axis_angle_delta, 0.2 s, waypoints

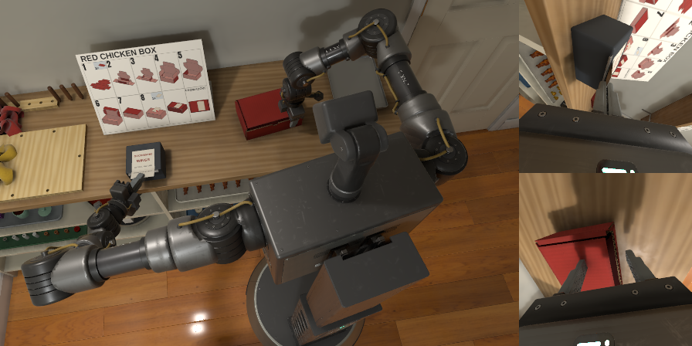R 530 -88 74, 21 0 -98, -98 0 -21, 70. L 455 462 88, 75 -58 -32, 35 -7 93, 0. Base. Camera -205 249 1226, 43 -13 -90, -33 -94 -3

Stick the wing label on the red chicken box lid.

right position: 0.1 0.0 -0.1; rotation: -0.27 0.96 -0.01 0.1
left position: -0.1 0.0 -0.6; rotation: 0.20 0.98 0.05 1.0; gripper: 0.0
base: 0.0 0.0 0.0
